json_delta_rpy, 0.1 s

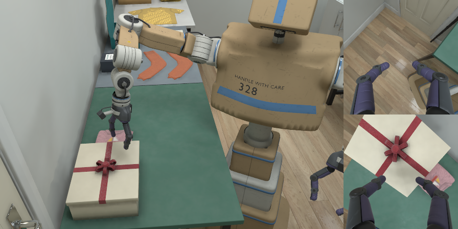R 421 -437 984, 17 -7 -98, -45 -89 -2, 68, tips 0 -43 146, 0 42 146. L 445 238 1010, 48 -16 -86, -35 -94 -1, 52, tips 0 34 146, 0 -34 146. Base. Camera 1069 62 1694, -73 -33 -60, -40 91 -1

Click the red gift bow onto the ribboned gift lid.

{"right": {"position": {"x": -14.0, "y": 3.4, "z": 4.3}, "rotation": {"roll": -0.9, "pitch": -1.7, "yaw": 1.0}}, "left": {"position": {"x": 0.1, "y": 0.4, "z": -0.1}}}
